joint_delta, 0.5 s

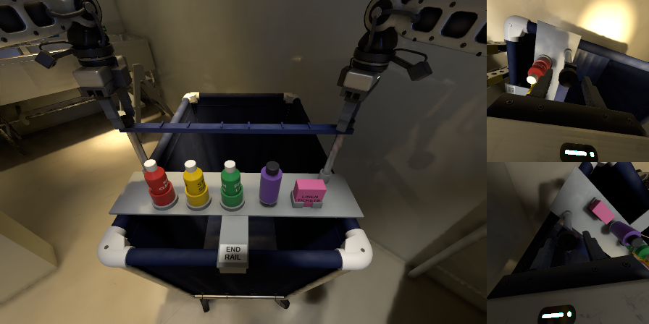R joints 109 38 -103 72 -76 94 -18, 537 -251 249, 0 0 -100, -77 64 0, 56. L joints 110 39 -106 67 -75 94 -61, 546 289 255, 0 0 -100, 100 5 0, 56. Torso joints 457. Base. Head 0 42. Camera 124 0 487, 74 0 -67, 0 -100 0

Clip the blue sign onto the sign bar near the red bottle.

R528490499477519527405500 L517492506483506524533500
